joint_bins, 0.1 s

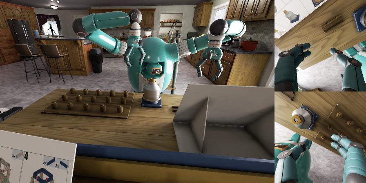R joints 132 70 -68 125 -56 96 -31, 337 -126 254, 0 0 -100, 48 -87 0, 59, tips 0 -39 146, 12 38 146, -12 38 146. L joints 139 89 -99 117 -65 89 -77, 421 265 205, 1 0 -100, -65 -76 0, 52, tips 0 35 146, 12 -34 147, -12 -34 147. Torso joints 415. Base. Camera 1097 -114 423, -91 0 -42, 0 100 0

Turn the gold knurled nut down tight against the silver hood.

done
